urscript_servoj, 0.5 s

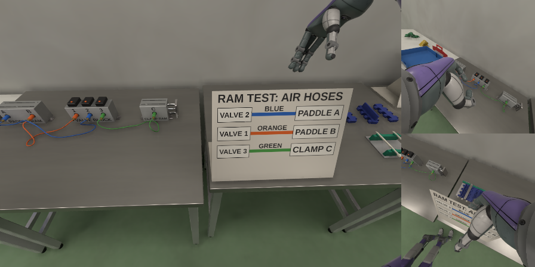R joints 105 72 -62 78 -79 107 -145, 415 -404 391, -45 48 -75, 80 -15 -58, 96, tips 15 -12 123, 21 102 125, 4 106 125, -12 107 121. L joints 47 53 13 123 60 -94 74, 473 313 424, 40 -58 -71, -82 -57 0, 14, tips 17 -27 106, 17 -68 108, 7 -44 75, -10 -40 66. Torso joints 502. Base. Head -20 47. Camera 119 -27 576, 64 -23 -73, -34 -94 0
servoj([1.8358, 1.2651, -1.0830, 1.3605, -1.3831, 1.8758, -2.5349]) # right
rq_move(0) # right
set_thumb([0.015, -0.012, 0.123]) # right
set_index([0.021, 0.102, 0.125]) # right
set_middle([0.004, 0.106, 0.125]) # right
set_ring([-0.012, 0.107, 0.121]) # right
servoj([0.8203, 0.9268, 0.2258, 2.1452, 1.0533, -1.6321, 1.2891]) # left
rq_move(217) # left
set_thumb([0.017, -0.027, 0.106]) # left
set_index([0.017, -0.068, 0.108]) # left
set_middle([0.007, -0.044, 0.075]) # left
set_ring([-0.010, -0.040, 0.066]) # left
set_torso([0.502])
set_base([0.000, 0.000, 0.0000])
set_head([-0.3453, 0.8214])

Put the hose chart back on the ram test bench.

servoj([1.8088, 1.2183, -1.0970, 1.2821, -1.4158, 1.8384, -2.5849]) # right
rq_move(33) # right
set_thumb([0.015, 0.002, 0.125]) # right
set_index([0.021, 0.095, 0.125]) # right
set_middle([0.004, 0.097, 0.125]) # right
set_ring([-0.012, 0.097, 0.121]) # right
servoj([0.8224, 0.9265, 0.2225, 2.1430, 1.0520, -1.6311, 1.2887]) # left
rq_move(216) # left
set_thumb([0.017, -0.026, 0.107]) # left
set_ring([-0.010, -0.041, 0.066]) # left
set_head([-0.3493, 0.8203])
